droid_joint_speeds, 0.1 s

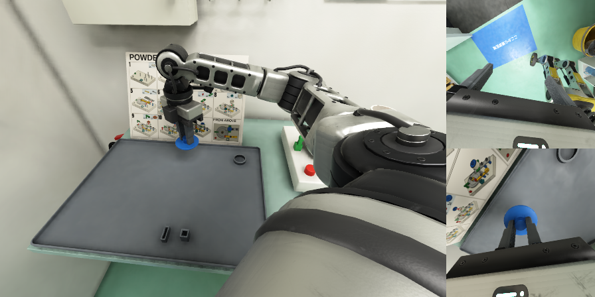R joints 73 56 -65 100 -98 102 -51, 452 -285 98, 0 0 -100, -100 -3 0, 22. L joints 72 117 -53 127 -71 102 -165, 215 440 197, 0 0 -100, 0 -100 0, 110. Torso joints 440. Base. Head -47 42. Camera 97 -61 420, 51 -55 -67, -73 -68 0

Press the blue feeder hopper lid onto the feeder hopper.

[-0.10, 0.80, 0.19, 0.52, 0.27, -0.03, -0.18, 1.00, 0.00, 0.00, 0.00, 0.00, 0.00, 0.00, 0.00, 0.00, 0.000, 0.000, 0.000, 0.00, 0.00, 0.00]
